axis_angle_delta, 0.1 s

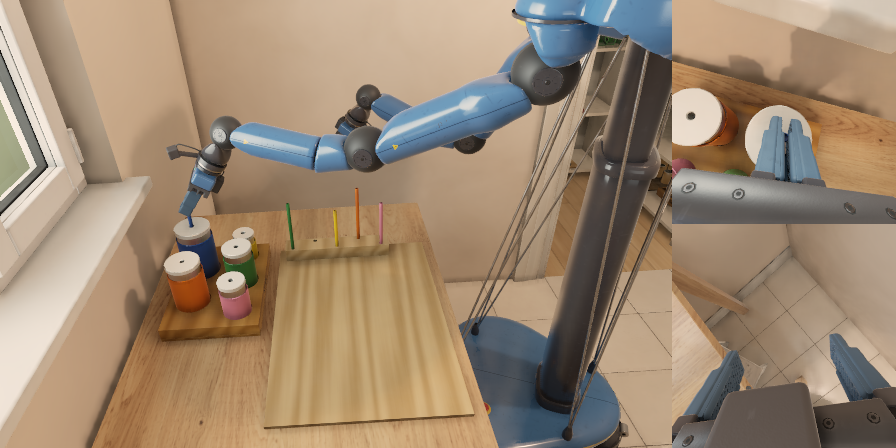R 660 -215 884, 49 0 -87, -12 -99 -6, 94. L 831 349 975, 51 27 -82, 47 -88 0, 8. Base. Camera 95 1162 1587, 33 -77 -55, -93 -36 -5

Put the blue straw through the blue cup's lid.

right position: 0.0 0.0 0.0
left position: 0.0 0.0 -0.3; gripper: 3.4
base: 0.0 0.0 0.0
